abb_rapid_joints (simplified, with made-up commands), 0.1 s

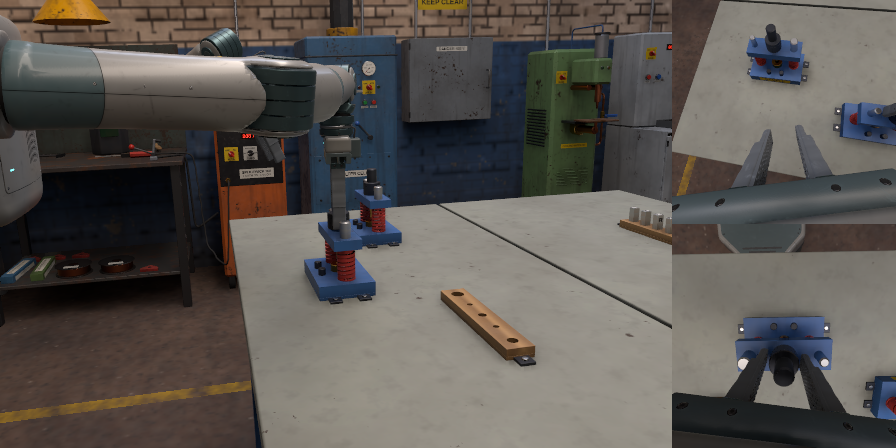R joints 85 -4 -85 66 -96 93 -100, 645 128 132, 0 0 -100, 17 99 0, 52. L joints 75 66 -61 130 -110 100 74, 553 379 235, 40 12 -91, 29 -96 0, 38. Torso joints 749. Base. Camera 406 -967 398, 20 95 -24, 98 -22 -3
T_ROB_R: MoveAbsJ [85.2,-3.7,-85.3,66.4,-96.4,92.6,-100.4], v10, fine, tool0;
T_ROB_R: g_MoveTo 51.9;
T_ROB_L: MoveAbsJ [75.0,65.7,-60.7,129.7,-109.8,100.3,74.0], v10, fine, tool0;
T_ROB_L: g_MoveTo 37.6;
Set_torso [749.2];
Set_base [0.0,0.0,0.0];

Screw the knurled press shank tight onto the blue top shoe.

T_ROB_R: MoveAbsJ [85.2,-3.7,-85.3,66.4,-96.3,92.7,-100.4], v10, fine, tool0;
T_ROB_R: g_MoveTo 11.9;
Set_base [0.0,-0.1,0.0];
